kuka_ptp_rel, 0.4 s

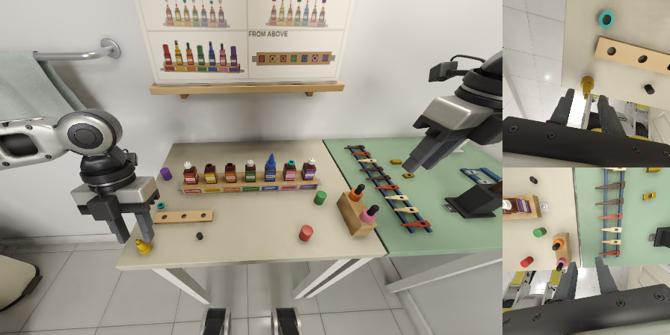R joints 124 75 -105 119 -74 101 -148, 349 -319 172, 1 0 -100, 21 -98 0, 30. L joints 94 65 -99 129 107 -93 67, 264 231 55, -35 -1 -94, 4 -100 0, 39. Torso joints 363. Base. Head 0 45. Camera 121 0 389, 71 0 -71, 0 -100 0

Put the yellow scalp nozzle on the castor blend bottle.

L: PTP_REL {A1 -4.96, A2 0.19, A3 -2.68, A4 0.84, A5 -6.21, A6 4.29, A7 0.00}
